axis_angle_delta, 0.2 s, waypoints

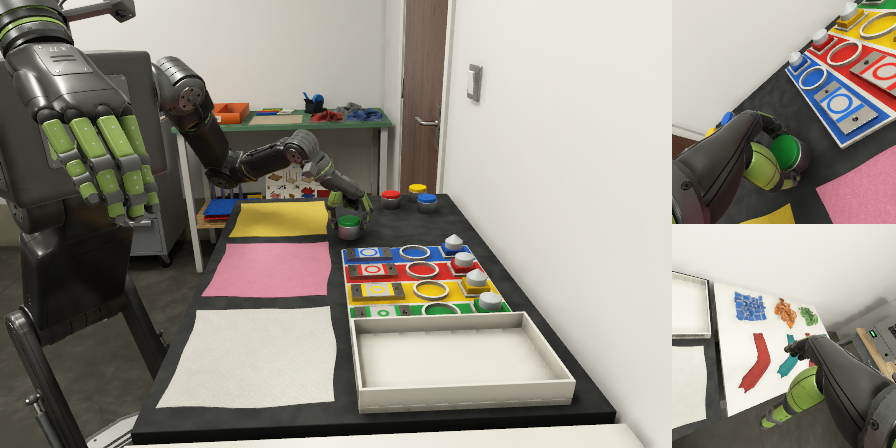R 528 -171 351, 0 0 -100, 100 0 0, 96, tips 15 -12 123, 21 106 124, 4 106 125, -13 107 122, -28 104 102. L 307 476 44, 1 3 -100, -74 -67 -3, 49, tips 15 -14 124, 24 -78 125, 6 -77 125, -10 -41 59, -21 -40 53. Base. Camera 978 -369 494, -60 70 -38, 77 64 -2

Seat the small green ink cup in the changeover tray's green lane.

right position: 0.0 0.0 0.0; rotation: 0.27 -0.96 0.01 0.1
left position: 0.3 -0.1 2.7; rotation: -0.67 0.63 -0.41 0.1; gripper: 3.4; thumb: 0.1 -2.2 -0.4; index: -0.1 1.1 -0.2; middle: 0.0 1.1 -0.3; ring: 0.0 -0.1 -0.1; little: 0.0 -0.1 -0.1
base: 0.0 0.0 0.0
